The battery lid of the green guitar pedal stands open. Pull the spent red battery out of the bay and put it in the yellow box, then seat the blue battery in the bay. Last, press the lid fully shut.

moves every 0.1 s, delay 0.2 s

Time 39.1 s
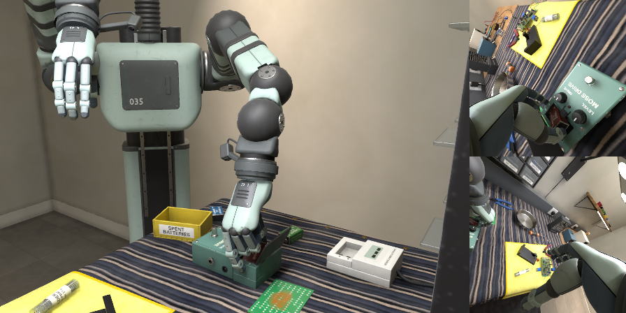C515 R445521397499600501516501401081t513490603i518589604m503590605r489590602e395452470 L508574387528594518552469580031t511491604i513430605m505463555r492466549e495492457

L499501498r500499499
L499501498r500499499
Lm500500499
Lt503481498r500499499
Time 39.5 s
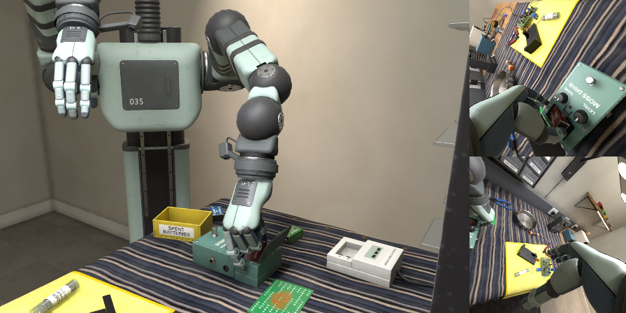C515 R445521397499600501516501401081t513490603i518589604m503590605r489590602e395452470 L508574388529594519552468580032t512491604i513432606m505462553r492464548e495492457

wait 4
Li502519497
hold
hold
hold
Li501518497
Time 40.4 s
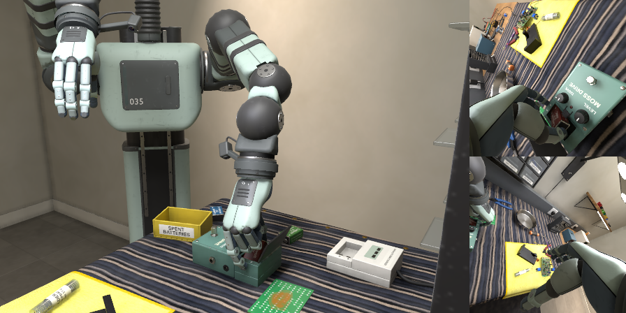C515 R445521397499600501516501401081t513490603i518589604m503590605r489590602e395452470 L508574388529594519551468580032t512491604i513432606m505462552r492463547e495492457

hold
hold
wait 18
L498502497504500497500
L497502495509499494500t502485499i501514498
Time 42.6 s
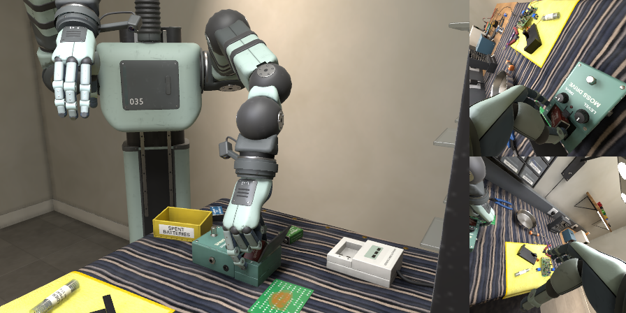C515 R445521397499600501516501401081t513490603i518589604m503590605r489590602e395452470 L508574388529594519551468580031t512491604i513432606m505462552r492463547e495492457

L496502494510500494500t502482498i501517497
L497501494509501494500t503481498i502517497
L497502494509501494500t503480497
L498503493508502494500
